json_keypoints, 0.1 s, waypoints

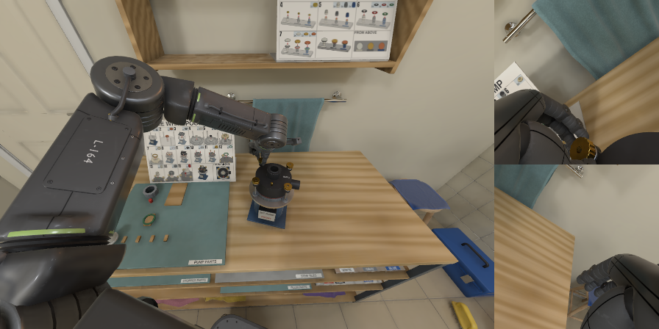R 419 -386 382, 0 0 -100, 100 0 0, 81, tips 13 -10 103, 18 89 104, 3 90 105, -11 90 102, -24 88 86. L 584 114 225, 0 1 -100, -85 -52 0, 16, tips 13 -26 104, 20 -54 105, 5 -54 104, -8 -34 53, -18 -33 48. Base. Head 18 42. Camera 133 23 616, 71 23 -67, 31 -95 0
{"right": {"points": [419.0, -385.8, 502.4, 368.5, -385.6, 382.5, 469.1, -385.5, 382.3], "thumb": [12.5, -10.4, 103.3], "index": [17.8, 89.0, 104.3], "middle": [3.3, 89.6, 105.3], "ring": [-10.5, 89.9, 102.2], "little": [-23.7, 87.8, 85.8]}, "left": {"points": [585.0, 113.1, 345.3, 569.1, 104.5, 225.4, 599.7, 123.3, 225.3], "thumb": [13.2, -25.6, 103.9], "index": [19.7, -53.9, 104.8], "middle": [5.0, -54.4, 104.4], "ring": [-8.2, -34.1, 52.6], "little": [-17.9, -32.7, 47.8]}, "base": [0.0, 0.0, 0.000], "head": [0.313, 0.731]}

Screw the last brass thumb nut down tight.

{"right": {"points": [419.0, -385.2, 502.5, 368.6, -385.2, 382.5, 469.2, -385.1, 382.4]}, "left": {"points": [585.3, 114.0, 345.8, 574.4, 112.9, 225.8, 595.4, 117.4, 225.8], "thumb": [16.2, -58.6, 87.9], "index": [17.7, -37.9, 98.8], "middle": [4.0, -38.4, 97.4], "ring": [-8.2, -34.2, 51.0], "little": [-17.0, -33.8, 46.3]}, "base": [0.0, 0.2, 0.001], "head": [0.308, 0.734]}
